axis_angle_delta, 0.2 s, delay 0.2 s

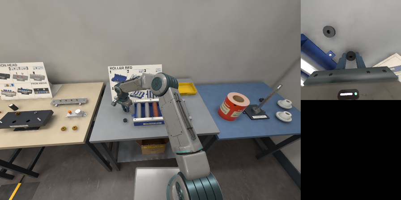R 592 336 21, 1 1 -100, 51 86 1, 28. Base. Camera 5 150 726, 70 0 -71, -1 -100 0

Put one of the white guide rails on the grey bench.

position: 0.0 -0.1 -0.4; gripper: 5.0
base: 0.0 0.0 0.0
